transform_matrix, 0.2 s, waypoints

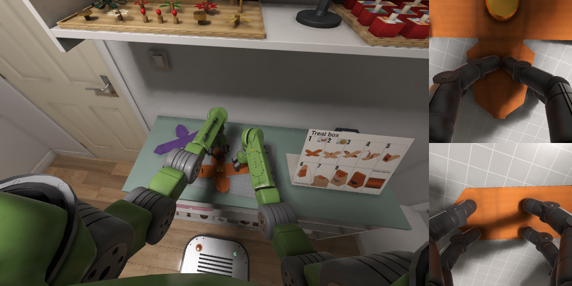R 521 -85 821, 0 0 -100, -26 96 0, 50, tips 19 -33 147, 18 33 147, -18 33 147, -18 -33 147. L 565 59 830, -22 -6 -97, -26 96 0, 0, tips 18 8 147, 18 -8 147, -18 -49 146, -18 49 146. Base. Camera 106 10 1580, 58 9 -81, 15 -99 0
right matrix: -0.964 -0.264 0.003 0.521 -0.264 0.964 0.003 -0.085 -0.003 0.002 -1.000 0.821; gripper: 0.050; thumb: 0.019 -0.033 0.147; index: 0.018 0.033 0.147; middle: -0.018 0.033 0.147; ring: -0.018 -0.033 0.147
left matrix: -0.940 -0.263 -0.216 0.565 -0.256 0.965 -0.059 0.059 0.224 0.000 -0.975 0.830; gripper: 0.000; thumb: 0.018 0.008 0.147; index: 0.018 -0.008 0.147; middle: -0.018 -0.049 0.146; ring: -0.018 0.049 0.146
base: 0.000 0.000 0.000

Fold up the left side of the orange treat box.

right matrix: -0.965 -0.263 -0.001 0.519 -0.263 0.965 0.001 -0.085 0.000 0.001 -1.000 0.817; gripper: 0.052; thumb: 0.019 -0.032 0.147; index: 0.018 0.035 0.147; middle: -0.018 0.034 0.147; ring: -0.018 -0.035 0.147
left matrix: -0.940 -0.263 -0.216 0.564 -0.256 0.965 -0.059 0.059 0.224 -0.001 -0.975 0.827
